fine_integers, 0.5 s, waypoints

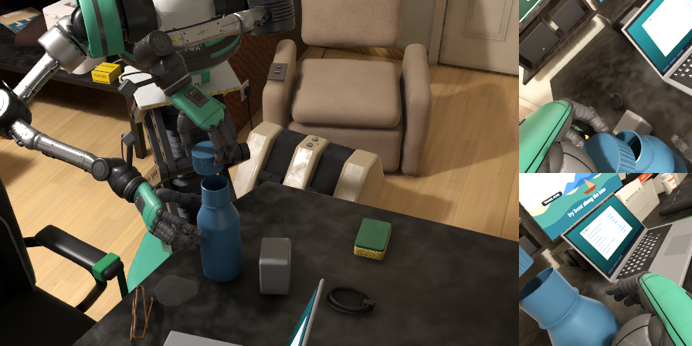R 570 -128 146, 31 89 -34, 94 -33 1, 96, tips 15 -12 123, 21 106 124, 4 106 125, -13 107 122, -28 104 102. L 566 -101 286, -1 0 -100, -78 -63 1, 50, tips 17 -15 124, 21 -78 125, 3 -81 125, -13 -76 121, -28 -75 109. Camera 1552 -342 979, -76 27 -59, 36 93 -3
56984,-12804,14637,-17478,-12442,-12259,9600,1498,-1205,12306,2111,10567,12423,397,10634,12532,-1253,10670,12162,-2812,10437,10222,56586,-10136,28604,28355,-13467,-235,4964,1658,-1490,12446,2126,-7769,12527,348,-8139,12521,-1255,-7620,12142,-2791,-7470,10923

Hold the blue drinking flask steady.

58191,-9555,13569,-17506,-12421,-12258,9600,1492,-1200,12307,2113,10562,12425,393,10631,12533,-1256,10666,12164,-2814,10434,10224,58561,-9847,28149,28844,-12484,-121,3477,1658,-5390,11246,2045,-5564,12029,399,-6750,12235,-1181,-7043,12045,-2785,-7455,10923
